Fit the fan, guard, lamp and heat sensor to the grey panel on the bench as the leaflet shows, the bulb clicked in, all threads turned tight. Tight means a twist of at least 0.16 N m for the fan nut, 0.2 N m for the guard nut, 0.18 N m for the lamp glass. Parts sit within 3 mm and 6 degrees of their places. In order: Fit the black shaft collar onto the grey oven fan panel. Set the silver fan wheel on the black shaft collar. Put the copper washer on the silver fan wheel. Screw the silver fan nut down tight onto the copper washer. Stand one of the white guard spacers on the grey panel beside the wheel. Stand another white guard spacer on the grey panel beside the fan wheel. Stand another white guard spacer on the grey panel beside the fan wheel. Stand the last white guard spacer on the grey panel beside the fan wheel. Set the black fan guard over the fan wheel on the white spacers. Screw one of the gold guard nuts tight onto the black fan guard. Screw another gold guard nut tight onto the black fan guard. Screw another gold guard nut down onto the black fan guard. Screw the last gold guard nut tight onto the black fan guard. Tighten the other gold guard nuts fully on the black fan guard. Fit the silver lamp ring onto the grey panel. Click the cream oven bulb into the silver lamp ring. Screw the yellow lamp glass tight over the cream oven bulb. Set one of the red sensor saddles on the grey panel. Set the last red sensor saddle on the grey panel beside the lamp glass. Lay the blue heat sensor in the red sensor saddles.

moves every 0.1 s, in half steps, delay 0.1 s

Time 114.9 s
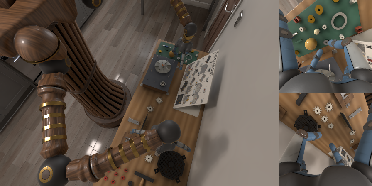C566 R530700271500600500532500595044t500468679i646500657m500532679r354500657e430641240 L588745448501600510600500492033t500527679i643500661m500474679r358500661e531637522

Lr497500497
Li503500497
hold
Lr497500497
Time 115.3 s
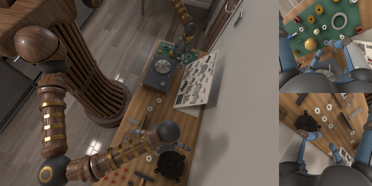C566 R530700271500600500532500595044t500468679i646500657m500532679r354500657e430641240 L588745448501600510600500492034t500527679i646500657m500473679r359500662e531637522

L497502501r497500497
L497518501
L497534501r497500497
L497544501r497500497
L499544502r497500497
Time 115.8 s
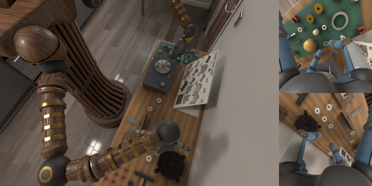C566 R530700271500600500532500595044t500468679i646500657m500532679r354500657e430641240 L587751448501600510600500492034t500527679i646500657m500473679r361500664e531641520

L499536502
L497524501e504526489
L497512501e503518491
Le502510494
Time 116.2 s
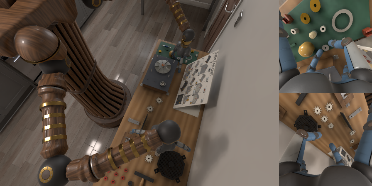C566 R530700271500600500532500595044t500468679i646500657m500532679r354500657e430641240 L588758448501599510600500492034t500527679i646500657m500473679r363500665e532645519

Lr494500495
Lt500497500m500503500r491500492
Lt500495500m500505500
hold
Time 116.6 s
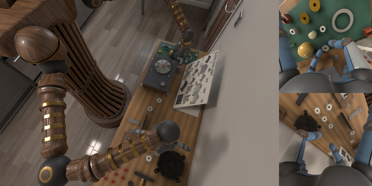C566 R530700271500600500532500595044t500468679i646500657m500532679r354500657e430641240 L588758448501600510600500492032t500525679i646500657m500474679r360500663e532645520

Lt500495500m500506500
Lt500495500m500505500
Lt500499500m500506500
Lt500498498i499500501m500505497r496500496
